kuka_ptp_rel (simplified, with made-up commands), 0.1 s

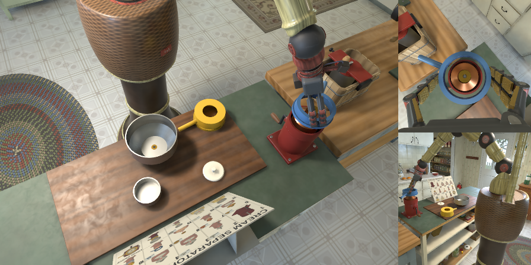R joints 0 42 21 74 37 26 113, 813 66 235, 35 26 -90, 58 -81 0, 122. Torso joints 463. Base. Camera 847 -585 907, -32 42 -85, 76 64 3

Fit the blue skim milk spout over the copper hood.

PTP_REL {A1 -0.02, A2 0.75, A3 0.47, A4 -0.51, A5 0.97, A6 -0.57, A7 -1.05}
GRIP(113.0)
